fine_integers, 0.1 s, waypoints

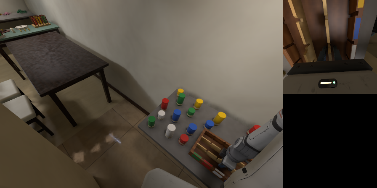R 370 -136 25, 0 -1 -100, -95 31 0, 22. Base. Camera -3 184 773, 64 30 -71, 42 -91 0
36961,-13561,2471,18388,-25421,65,2244,0,0,0

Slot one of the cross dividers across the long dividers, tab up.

36918,-13595,4373,18380,-25422,-39,2243,90,0,-1
